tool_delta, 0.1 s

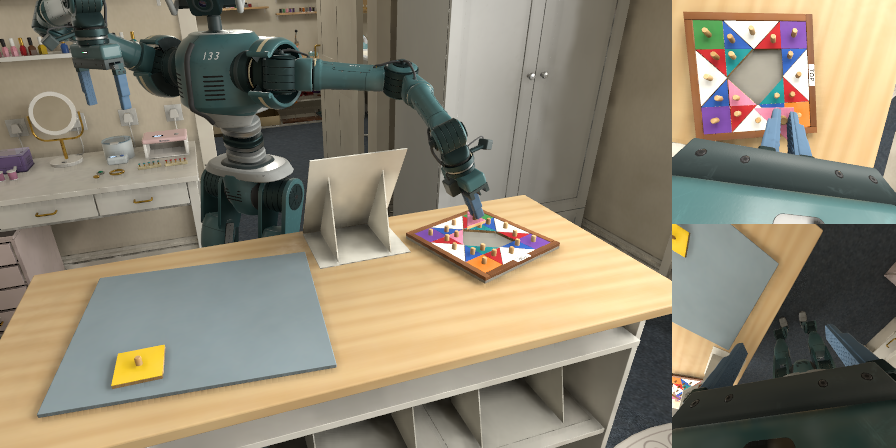R -518 208 1068, 0 100 0, -86 0 51, 110. L 310 476 998, 40 91 13, 31 0 -95, 11. Base. Camera 613, -2 45 89, 100 4 0

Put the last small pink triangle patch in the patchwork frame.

R500500500 L537485540501500497489 B500500500
